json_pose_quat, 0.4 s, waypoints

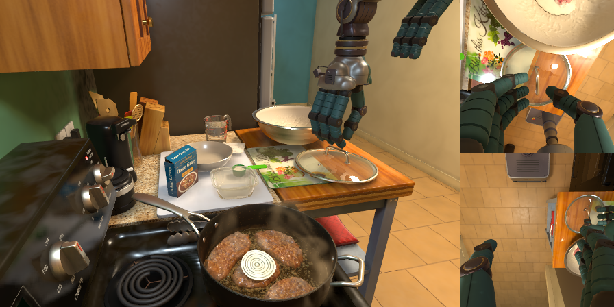R 717 116 357, 0 0 -100, 0 100 0, 202, tips 0 -119 232, 37 116 235, 0 116 235, -37 116 235. L 700 423 114, -1 -1 -100, 34 -94 1, 42, tips 0 37 232, 37 -34 234, 0 -33 234, -37 -34 234. Camera -52 921 421, 90 -18 -40, -20 -98 -2
{"right": {"position": [0.717, 0.116, 0.357], "rotation": [0.000, 0.000, -1.000, 0.001], "gripper": 0.202, "thumb": [0.000, -0.119, 0.232], "index": [0.037, 0.116, 0.235], "middle": [0.000, 0.116, 0.235], "ring": [-0.037, 0.116, 0.235]}, "left": {"position": [0.700, 0.423, 0.114], "rotation": [0.004, 0.985, 0.172, -0.004], "gripper": 0.042, "thumb": [0.000, 0.037, 0.232], "index": [0.037, -0.034, 0.234], "middle": [0.000, -0.033, 0.234], "ring": [-0.037, -0.034, 0.234]}}

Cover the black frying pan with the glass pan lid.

{"left": {"position": [0.702, 0.422, 0.082], "rotation": [0.004, 0.985, 0.172, 0.000], "gripper": 0.029, "thumb": [0.000, 0.030, 0.232], "index": [0.037, -0.027, 0.234], "middle": [0.000, -0.027, 0.234], "ring": [-0.037, -0.027, 0.234]}}
